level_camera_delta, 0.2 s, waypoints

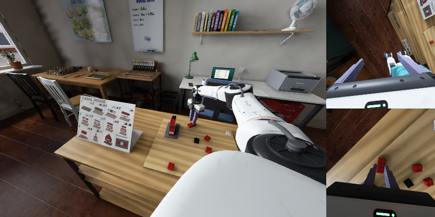R 227 538 648, 0 100 0, 42 0 -91, 29. L -386 104 -96, 0 100 0, 65 0 76, 128. Base. Head -49 33. Camera 597, 0 55 84, 100 0 0

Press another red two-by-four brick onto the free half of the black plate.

R500500500500499500500 L500500500 B500500500 E501500
